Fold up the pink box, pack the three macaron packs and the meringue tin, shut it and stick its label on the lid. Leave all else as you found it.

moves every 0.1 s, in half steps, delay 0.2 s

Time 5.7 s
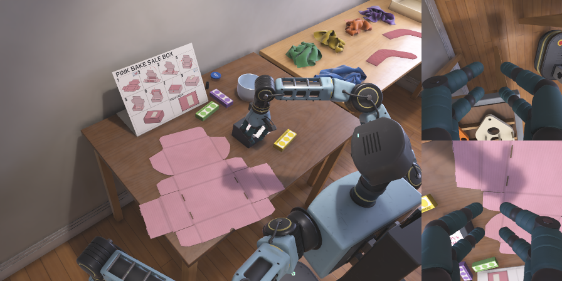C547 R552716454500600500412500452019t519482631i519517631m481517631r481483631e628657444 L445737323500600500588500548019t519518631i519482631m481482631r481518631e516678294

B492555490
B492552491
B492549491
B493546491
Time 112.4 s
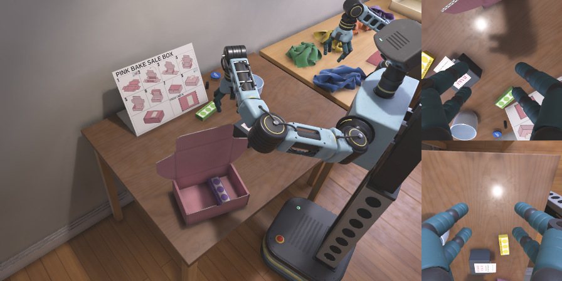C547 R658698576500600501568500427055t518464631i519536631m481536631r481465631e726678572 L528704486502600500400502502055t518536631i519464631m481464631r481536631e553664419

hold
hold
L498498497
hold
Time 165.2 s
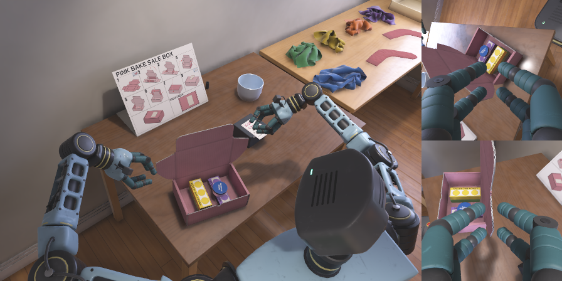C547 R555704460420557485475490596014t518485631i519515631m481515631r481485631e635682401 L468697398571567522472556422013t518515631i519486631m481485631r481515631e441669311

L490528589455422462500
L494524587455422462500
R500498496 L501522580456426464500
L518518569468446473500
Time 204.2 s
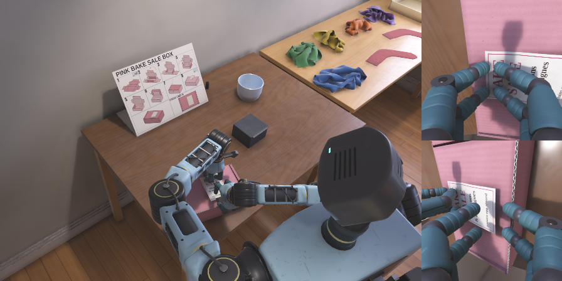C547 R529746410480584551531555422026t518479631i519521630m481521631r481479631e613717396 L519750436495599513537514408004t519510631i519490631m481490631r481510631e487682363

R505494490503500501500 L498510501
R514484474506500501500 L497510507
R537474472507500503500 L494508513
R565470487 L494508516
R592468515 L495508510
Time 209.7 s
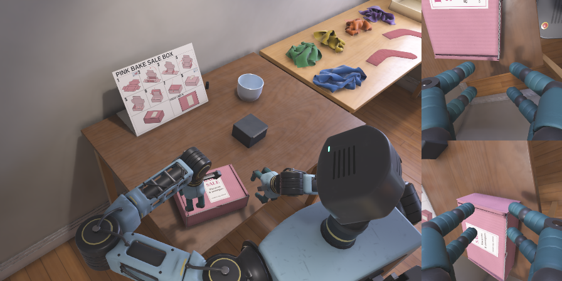C547 R561736416479582553530557424040t518472631i519528631m481528631r481472631e645712399 L500727395495599513537514408041t518529631i519472631m481472631r481528631e455670328

done
